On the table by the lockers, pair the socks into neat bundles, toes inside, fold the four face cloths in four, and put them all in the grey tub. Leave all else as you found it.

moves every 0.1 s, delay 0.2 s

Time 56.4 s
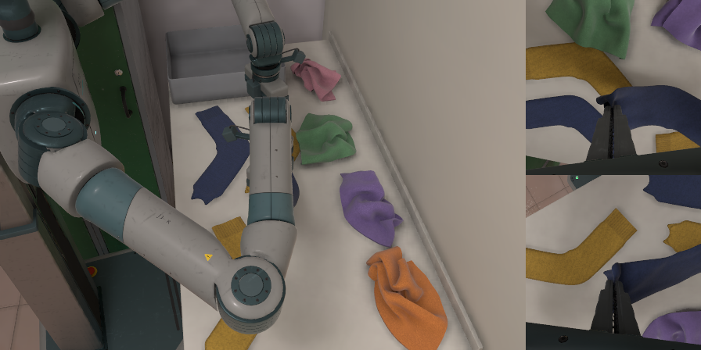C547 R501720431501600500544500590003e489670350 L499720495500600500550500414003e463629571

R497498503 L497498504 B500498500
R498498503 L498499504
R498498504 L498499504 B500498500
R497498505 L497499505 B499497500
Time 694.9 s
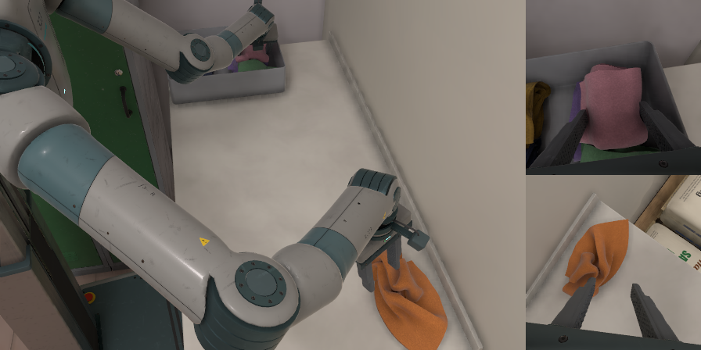C547 R555720386521598503422518440060e490628320 L489746625491580559599500515088e451676514

hold
L499500500500500499497
hold
hold
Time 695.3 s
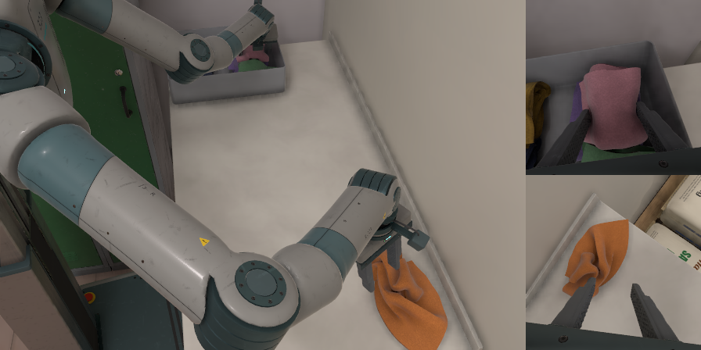C547 R555720386521598503422518440060e490628320 L489746625491580559599500515075e451676514

L499500500500500500500
L498500500500500500490
hold
hold
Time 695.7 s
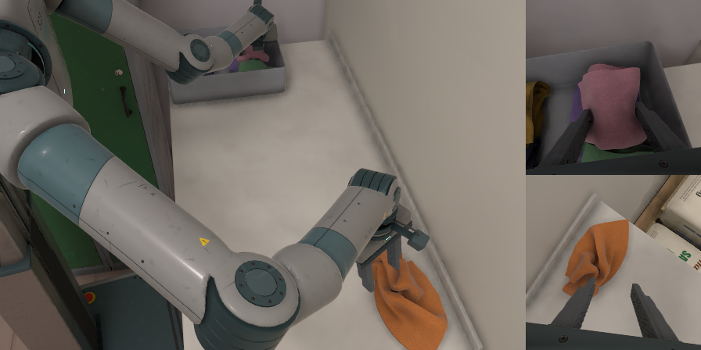C547 R555720386521598503422518440060e490628320 L489746625491580559599500515065e451676514

L499499501
L499499501500500500490
hold
L499500500500500500497
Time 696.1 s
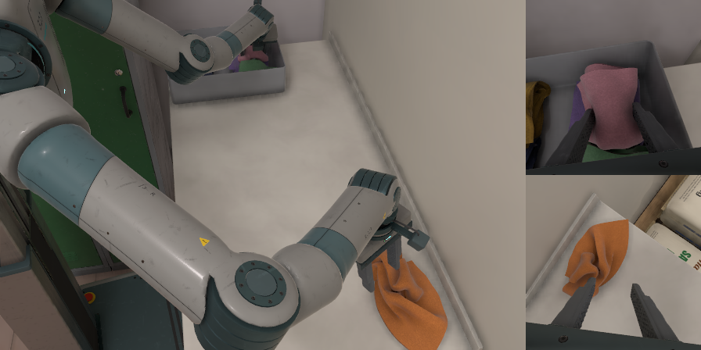C547 R555720386521598503422518440060e490628320 L489746625491580559599500515055e451676514

hold
L499500500500500500490
hold
L498500501499500499497
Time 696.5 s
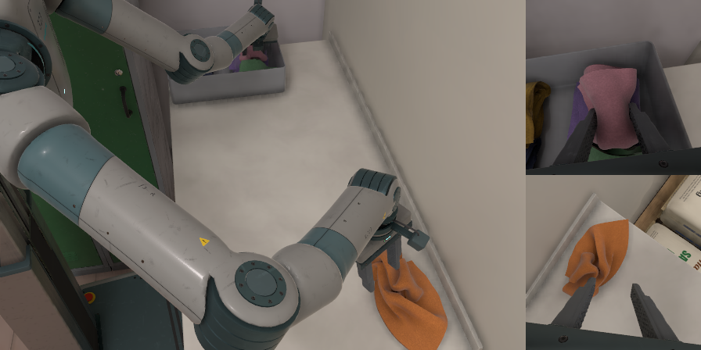C547 R555720386521598503422518440060e490628320 L489746625491580560599500515043e451676514

hold
L498500501500500499490
L499500500500500500500
L499500500
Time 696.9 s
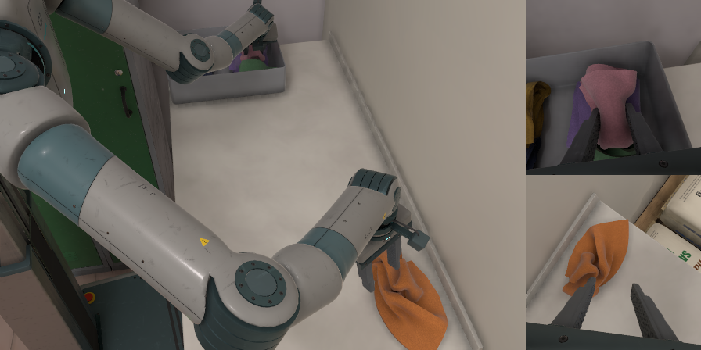C547 R555720386521598503422518440060e490628320 L489746625491580559599500515033e451676514

hold
hold
L499500500500500500490
L499500500500500500490
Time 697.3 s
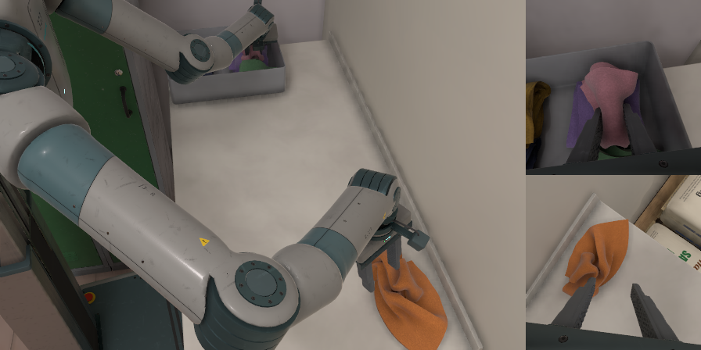C547 R555720386521598503422518440060e490628320 L489746625491580559599500515033e451676514

L499500500500500500493
hold
hold
hold
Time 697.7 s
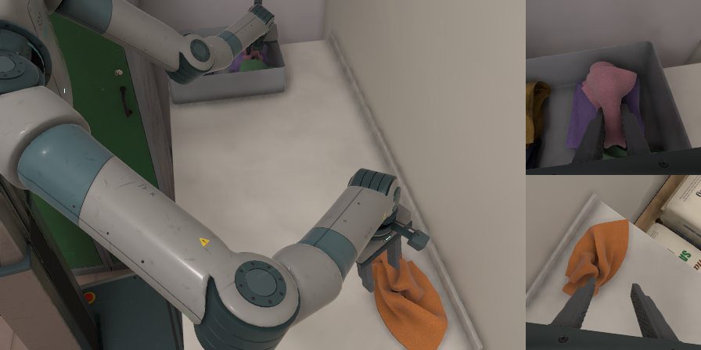C547 R555720386521598503422518440060e490628320 L489745625491580560599500515024e451676514

L498493501
L498485502
L497473502501500499500
L496464503502499500500
L496457502503499500500
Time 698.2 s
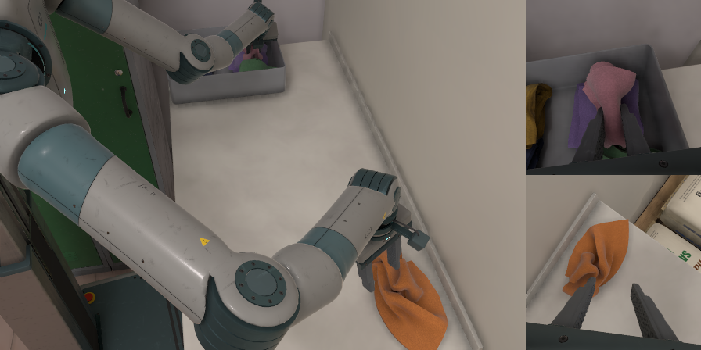C547 R555720386521598503422518440060e490628320 L489743625491580560599500515024e451676513

L495455503504500501500
L494458502505500501500
L493463501505500501500
L493471501504499501500e506494492
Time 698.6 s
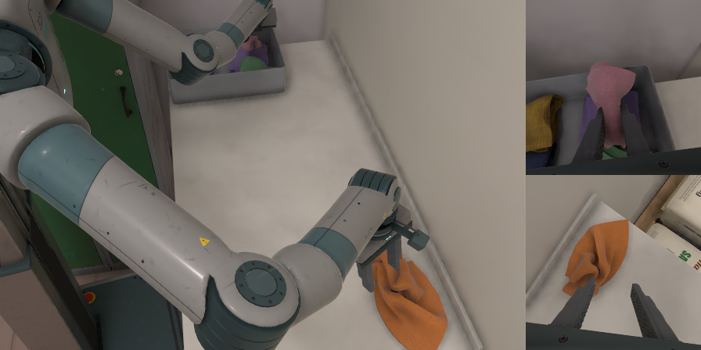C547 R555720386521598503422518440060e490628320 L488730625491578562599500515024e454674509

L495479501503499501500e504495494
L496487501e503496497
L497493501
L498497501501500500500
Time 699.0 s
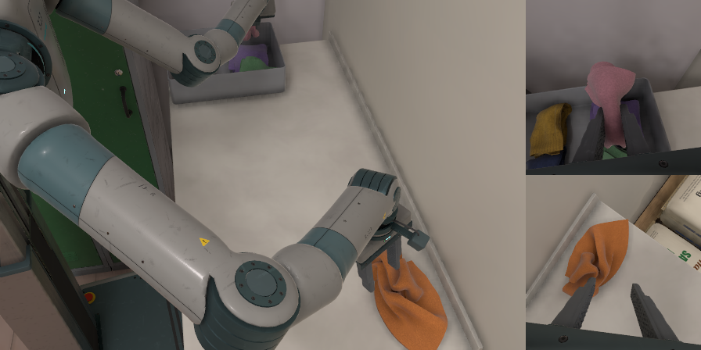C547 R555720386521598503422518440060e490628320 L487720626490575565599500515024e455672506

hold
hold
hold
L499498500500505505500
L498497500500511510500
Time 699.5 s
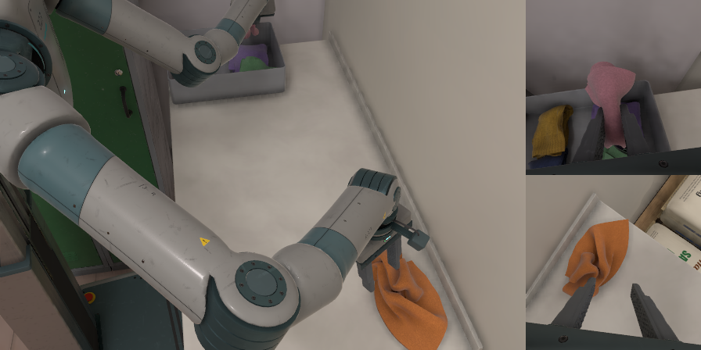C547 R555720386521598503422518440060e490628320 L487719626490574566599500515024e455672505

L498496500500515514500
L498496501499516515500
L498496501499516516500
L498495501500516516500
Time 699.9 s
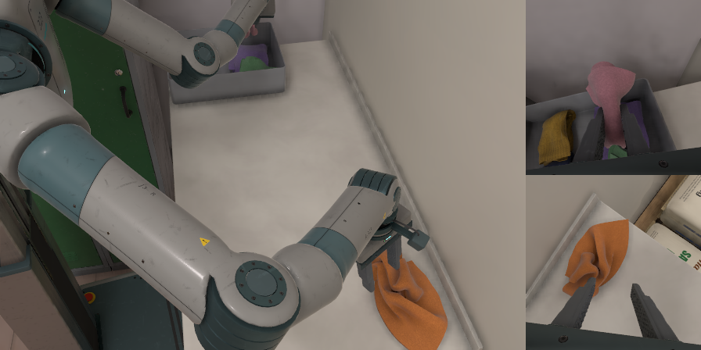C547 R555720386521598503422518440060e490628320 L487719626490573567599509506024e455673505

L498496501500517516500
L498496501500517516500
L498496500499517517500
L498495500499516517500
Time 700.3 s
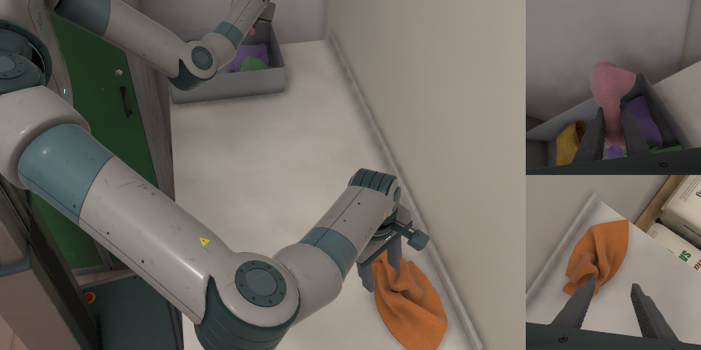C547 R555720386521598503422518440060e490628320 L486717626489571570595528486024e453675504

L499495501499516517500
L499495501500516517500
L498496501500516517500
L498496500500516517500
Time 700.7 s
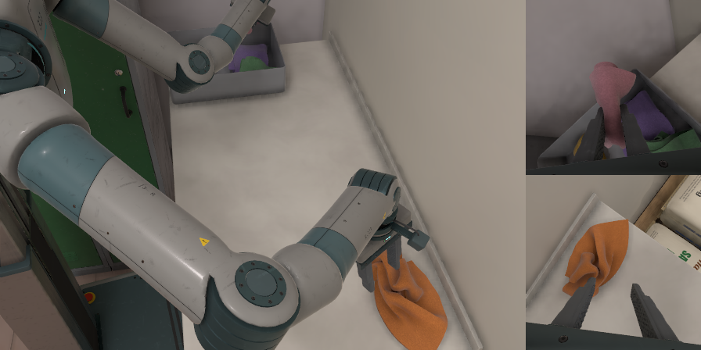C547 R555720386521598503422518440060e490628320 L486716626489569571584545469023e451677504

L498496500499516517500
L499496500499516517500
L499496501499516518500
L498496501499515518500
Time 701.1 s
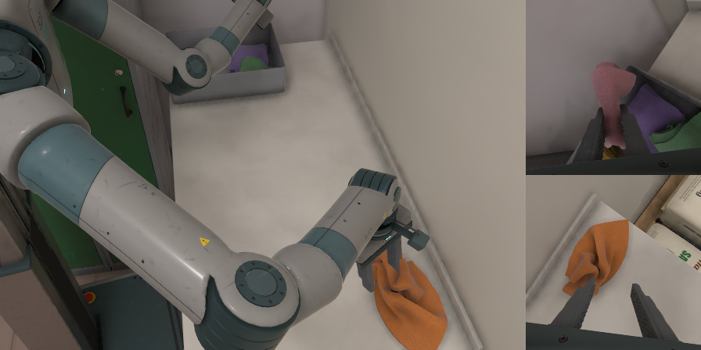C547 R555720386521598503422518440060e490628320 L486715626489567573569558457023e449679504

L498496501499515518500
L498496500499515517500
L498495500500515518500
L498495500500515518500e497503501
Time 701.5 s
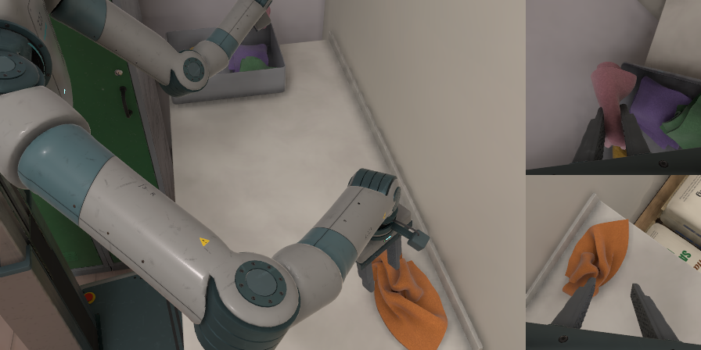C547 R555720386521598503422518440060e490628320 L486714626488565575548570447023e448681505

L498496501499515518500
L499496501499514517500
L499497501500510512500
L498498501500506507500
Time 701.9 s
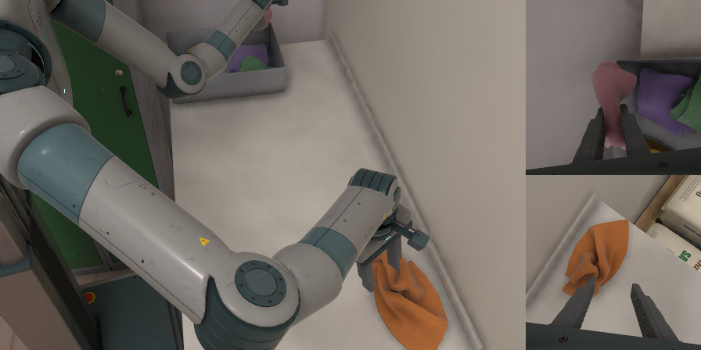C547 R555720386521598503422518440060e490628320 L486712626488563577520578440023e446682505

hold
hold
L499499500
hold
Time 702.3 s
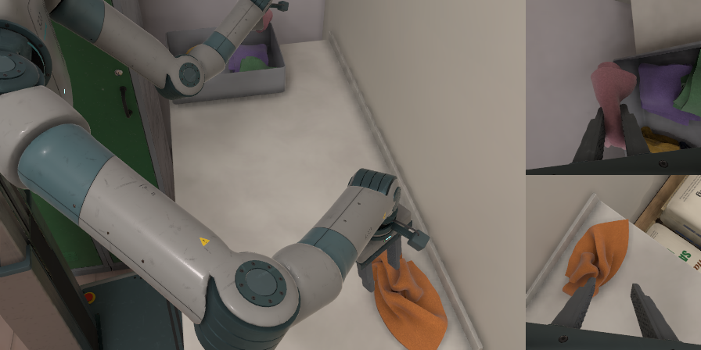C547 R555720386521598503422518440060e490628320 L486712626488561578510579439023e445683505

L499499500500503504500
L499500500499507509500
L498500501499511514500
L498500501499513517500
L498500501499513518500
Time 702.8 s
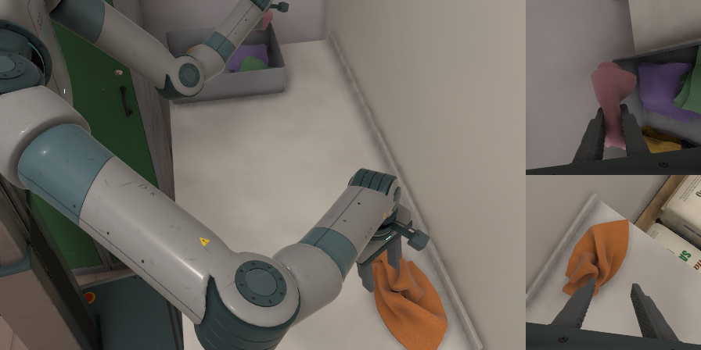C547 R555720386521598503422518440060e490628320 L486712626488561578503579439023e444684505

L498499500499514519500
L499499500499514519500
L499499500499514519500
L498500501499514519500
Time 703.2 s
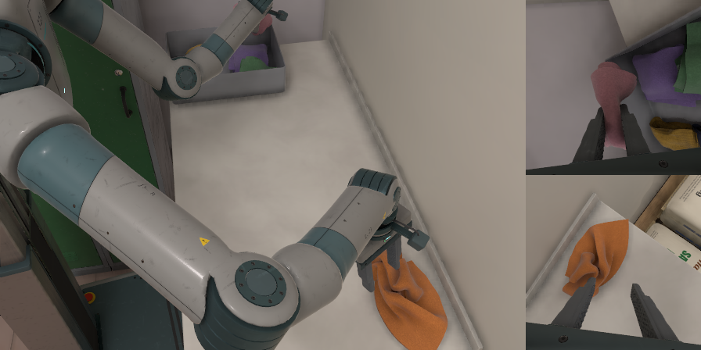C547 R555720386521598503422518440060e490628320 L486712626488559580481577440023e443685506

L498500501499513519500
L498499501499513519500
L499499501499513519500
L498499500499513519500
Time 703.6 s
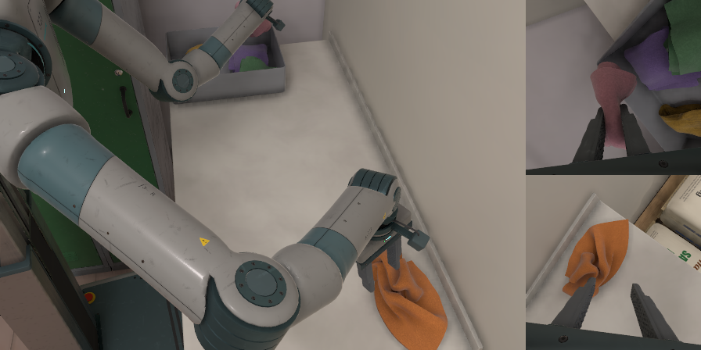C547 R555720386521598503422518440060e490628320 L486712626487557582453569445023e440688507

L498500500499513520500
L498500500499513520500
L498499501499513520500
L499499501499513520500
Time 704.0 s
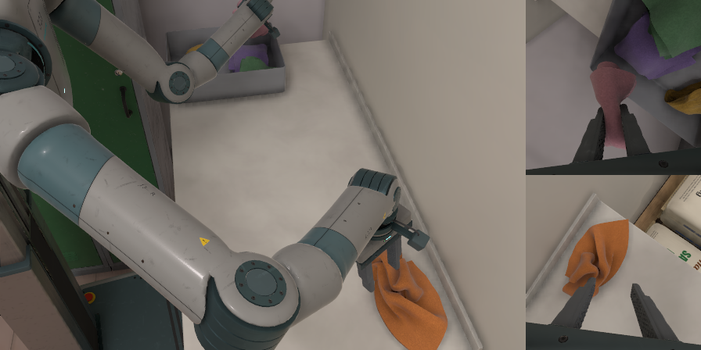C547 R555720386521598503422518440060e490628320 L486712626487554583432556453023e437689508

L499499501499512520500
L498500501499512520500e497502503
L498500500499512520500
L498500500499512520500
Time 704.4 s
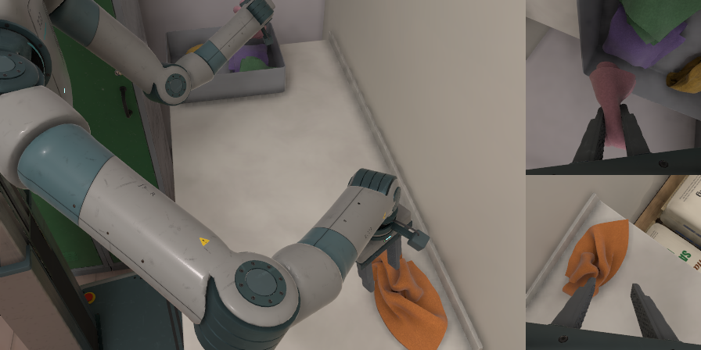C547 R555720386521598503422518440060e490628320 L486712626487552585417541462023e435691509

L499499500499512520500
L499499501498511520500
L499500501498511520500
L498500501499509517500
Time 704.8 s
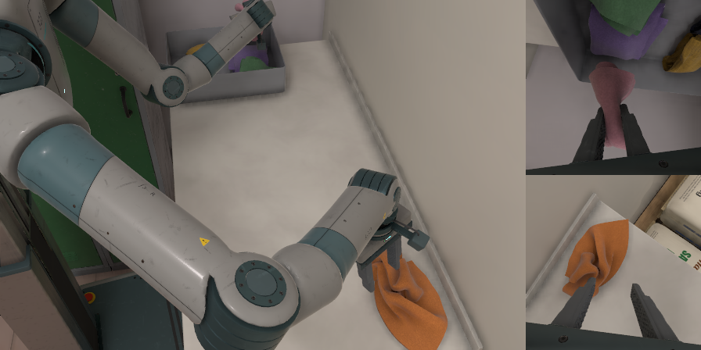C547 R555720386521598503422518440060e490628320 L486712626487549586406520474023e434692509

hold
hold
hold
hold
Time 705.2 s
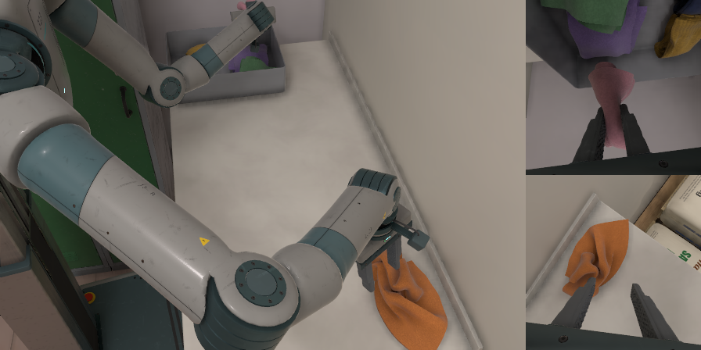C547 R555720386521598503422518440060e490628320 L486712626486547587401502484023e432693510

L497505508505501502500
L496512516510501503500
L495517522514501504500
L495517523515501503500
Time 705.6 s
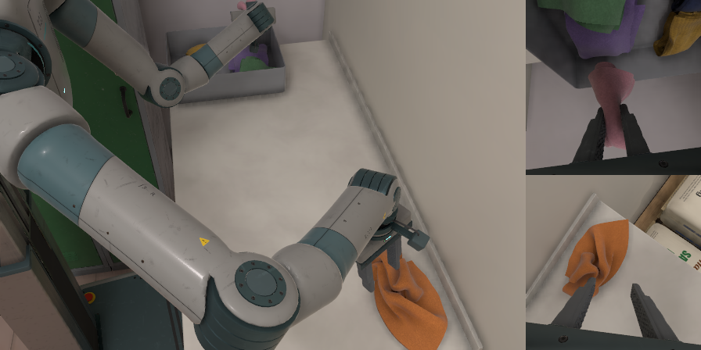C547 R555720386521598503422518440060e490628320 L486712626486546588401501484023e431693511

L496513516511501502500
L497506509
hold
hold
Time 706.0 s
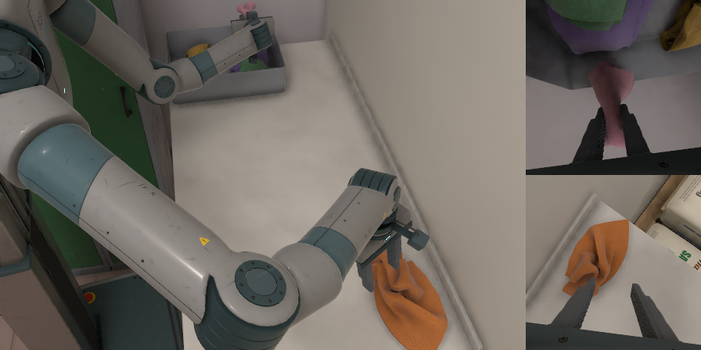C547 R555720386521598503422518440060e490628320 L484718633485531594401500484023e427695517

hold
hold
L498501501
L498503502
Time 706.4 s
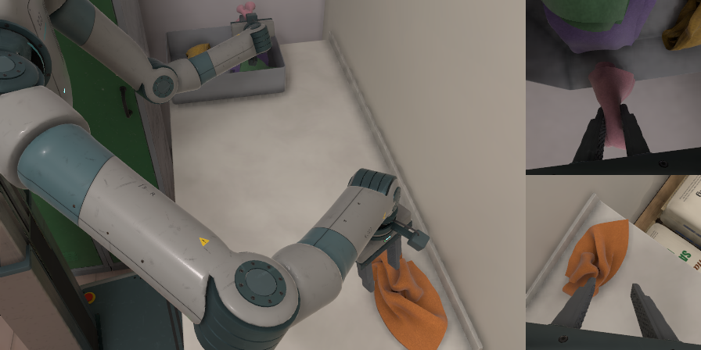C547 R555720386521598503422518440060e490628320 L484718633486529595401500485023e426695518

L498505502501500501500
L498505503
L498506503
L498506503501501501500
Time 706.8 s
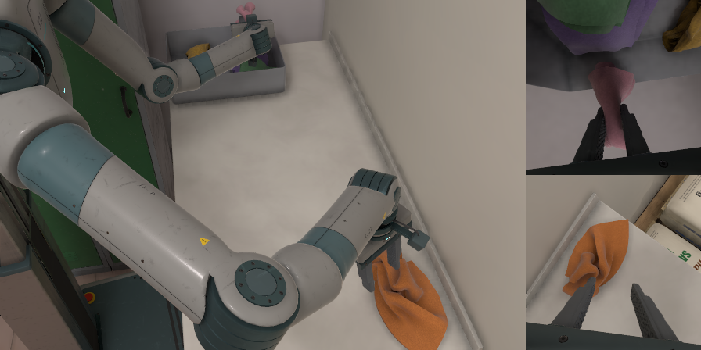C547 R555720386521598503422518440060e490628320 L484720634485528595401500485023e426695519

L499506503
L498506503
L498506503501500500500
L498506503
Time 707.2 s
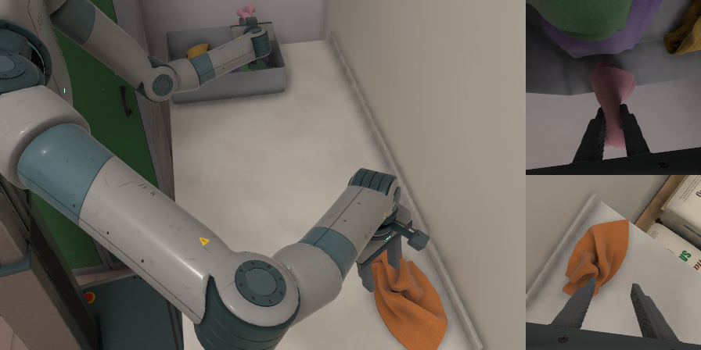C547 R555720386521598503422518440060e490628320 L484721635486527595401500485023e425695520

L498506503501500501500
L498506503501500501500
L498506503
L499506503501500500500
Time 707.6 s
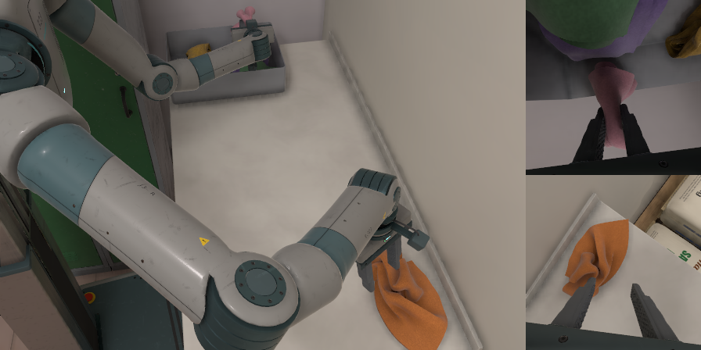C547 R555720386521598503422518440060e490628320 L484724636485526595401500485023e425695521

L499506503
L499504502501501501500
L499502501501501501500
hold
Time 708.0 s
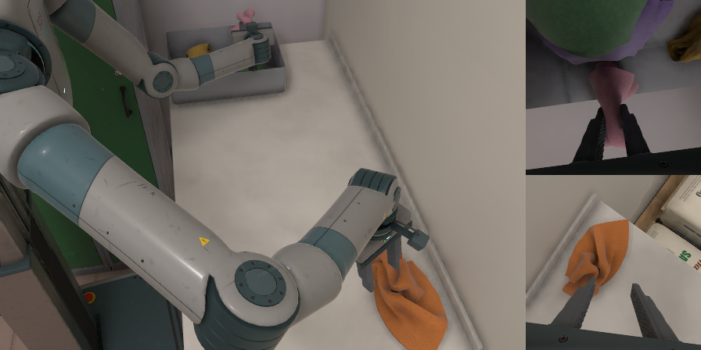C547 R555720386521598503422518440060e490628320 L484726637485525596401500484023e426694523

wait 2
L498500501
L498502501499500500500
L498504501
L499506500498500500500
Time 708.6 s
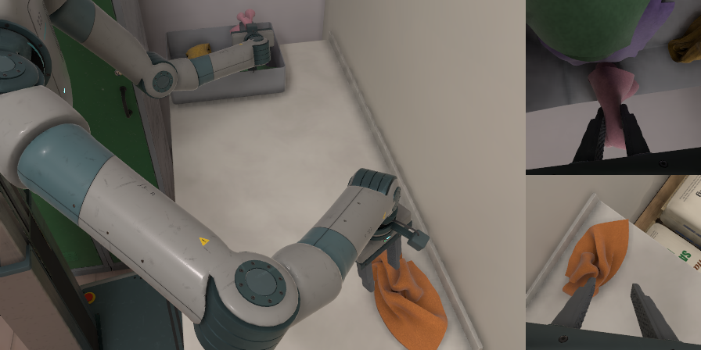C547 R555720386521598503422518440060e490628320 L484726637485524596401500485023e425694523

L499507500497500500500
L499507499497500500500
L499507498496500500500
L500507496496500500500
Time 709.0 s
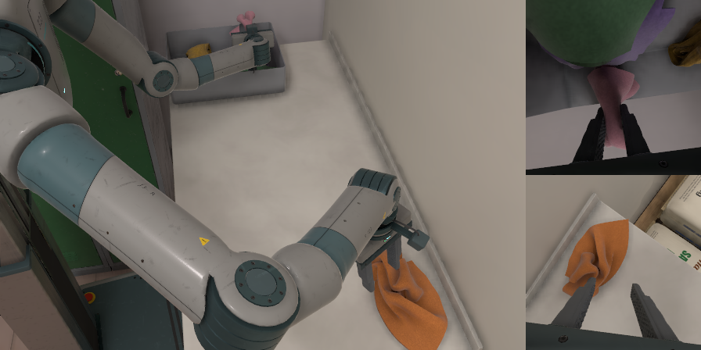C547 R555720386521598503422518440060e490628320 L484729637485526595401500484023e426694524

L500506495496500500500
L500505494
L500504494497501500500
L500504493497501500500
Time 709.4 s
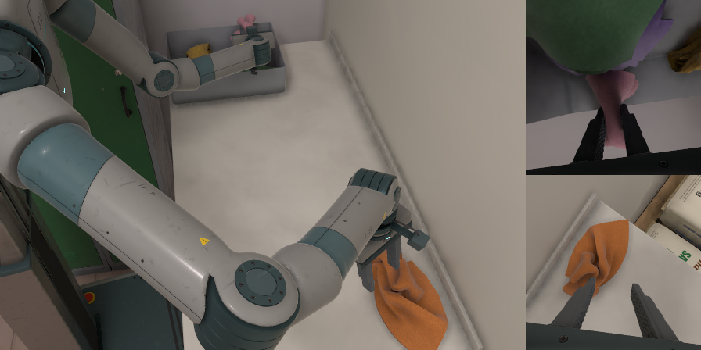C547 R555720386521598503422518440060e490628320 L484731636485530594401500484023e426694523

L500503493497500500500
L500503493497500500500
L500503494497500500500
L500503493497500500500
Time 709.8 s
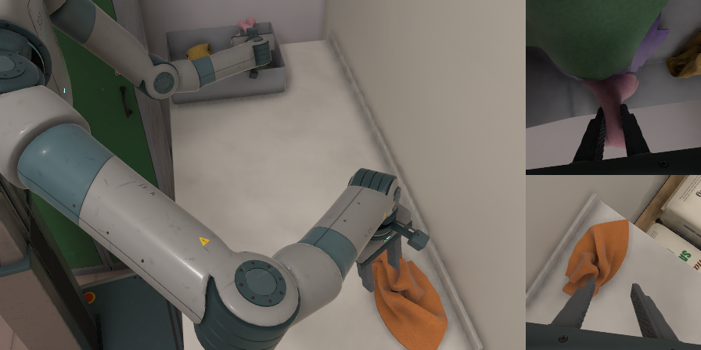C547 R555720386521598503422518440060e490628320 L484732633485533593401500484023e426694521

L500502493
L500502492497500500500
L500501493
hold
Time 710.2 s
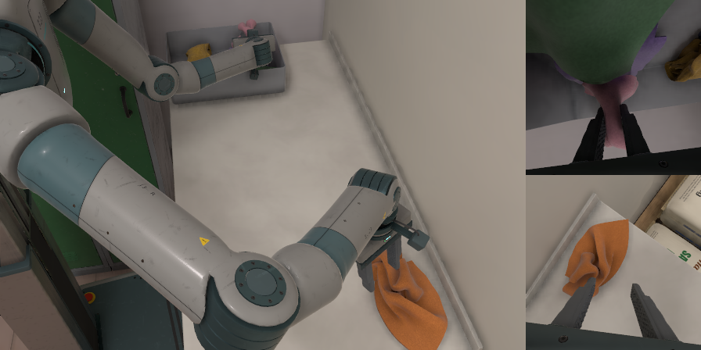C547 R555720386521598503422518440060e490628320 L485733631485536592401500484023e427695519

L499500498
hold
hold
hold
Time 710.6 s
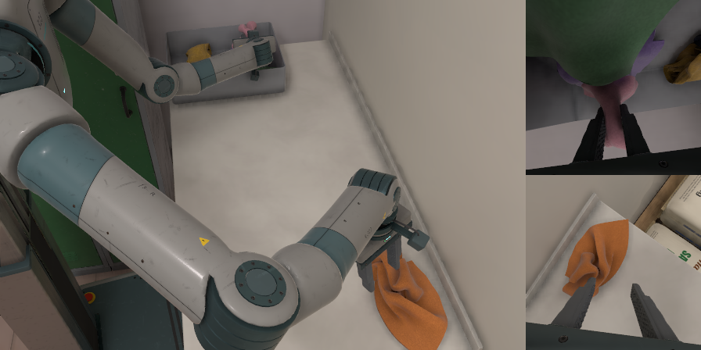C547 R555720386521598503422518440060e490628320 L485734629485537592401500484023e427695518

L499501498499501500500
L500502495
L500502494
L500502493
L500502493
L500502493499501500500
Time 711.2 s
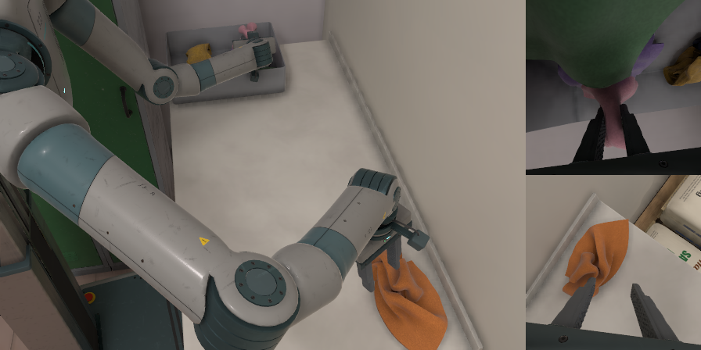C547 R555720386521598503422518440060e490628320 L485734628486538591401500485023e426695517

L500501493
L500501493
L500500493
L500500493499500500500
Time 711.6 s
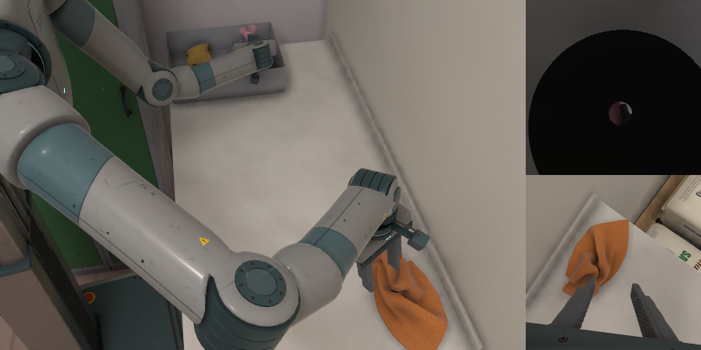C547 R555720386521598503422518440060e490628320 L486735625487538591401500485023e426696515

L500500493
L500500492
L500500494
hold
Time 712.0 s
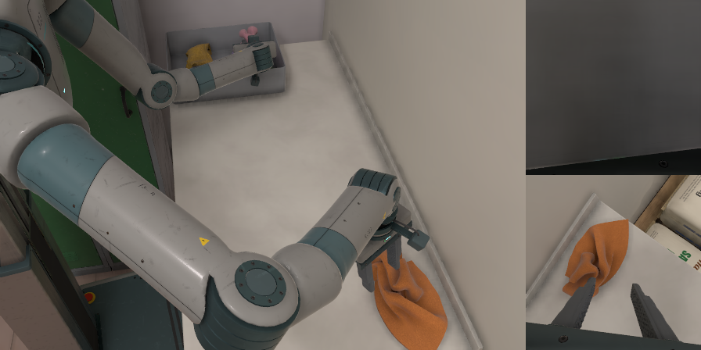C547 R555720386521598503422518440060e490628320 L486735623486539591401501485023e426696513

hold
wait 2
L499499501
L498499503
L498499506
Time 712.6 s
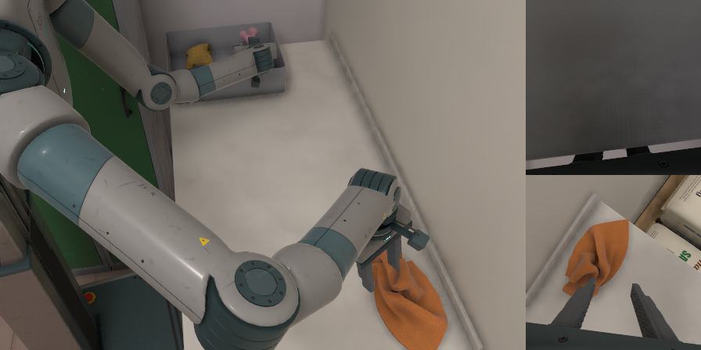C547 R555720386521598503422518440060e490628320 L486735622486539591401501485023e426696512

L497500507
L497500508
L497500508500500501500
L497499508e505496506
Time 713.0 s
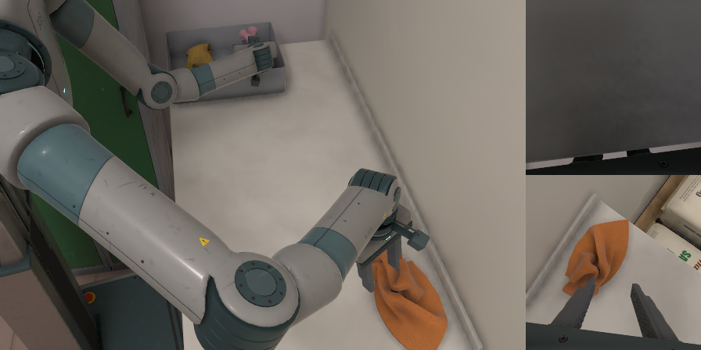C547 R555720386521598503422518440060e490628320 L486735623486539591401501485023e426696513

L497499508e505496505
L497499508
L497499508
L497499508
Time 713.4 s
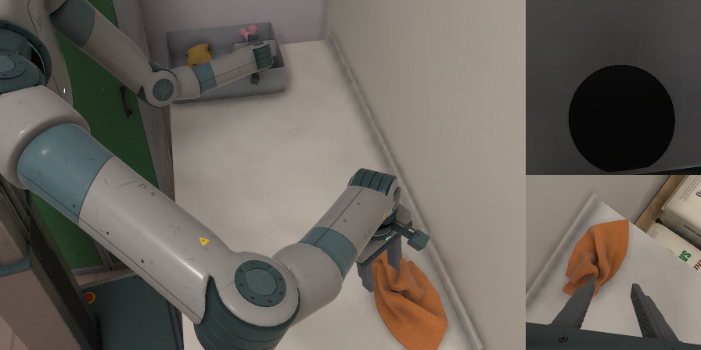C547 R555720386521598503422518440060e490628320 L486735626486539591401500485023e426696515

L497499508
L497500508501500501500
L497499508
L497499508
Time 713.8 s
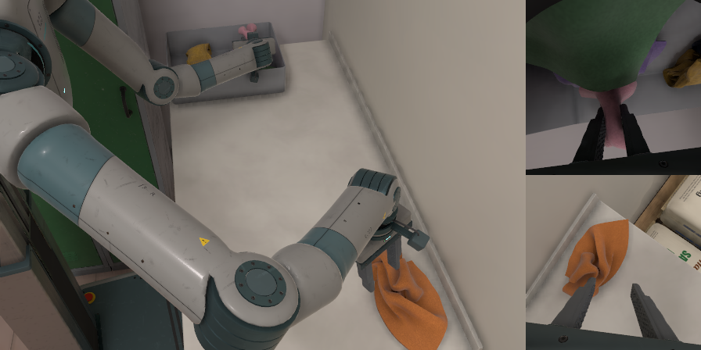C547 R555720386521598503422518440060e490628320 L485735628486539591401500485023e427695516

L497499507
hold
hold
hold
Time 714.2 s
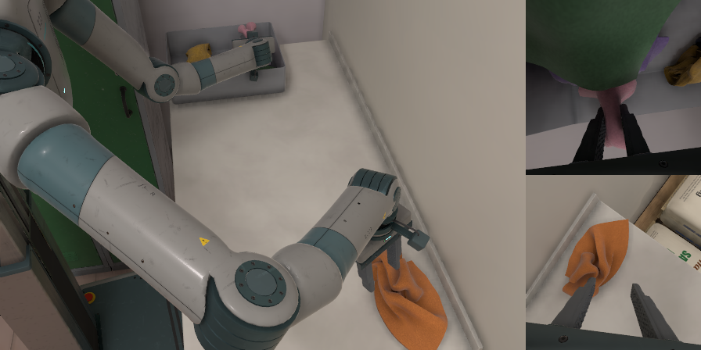C547 R555720386521598503422518440060e490628320 L485735631486538592401500484023e427695518

L499499501
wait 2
L498500503
L497499505
L497499507
L497499507
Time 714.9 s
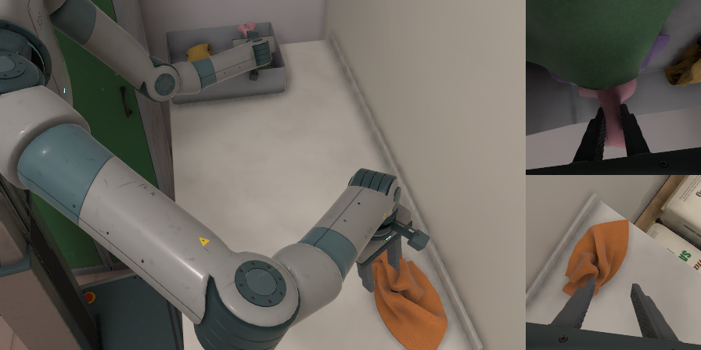C547 R555720386521598503422518440060e490628320 L485735631486538592401500485023e427694519

L497500508501501500500
L497499508
L497499508
L497499508
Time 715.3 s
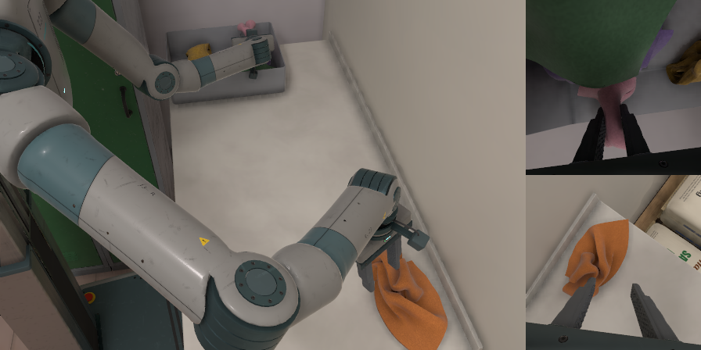C547 R555720386521598503422518440060e490628320 L484735634486537592401500485023e427694521

L497499508
L497499508501500501500
L497499507
L497499505
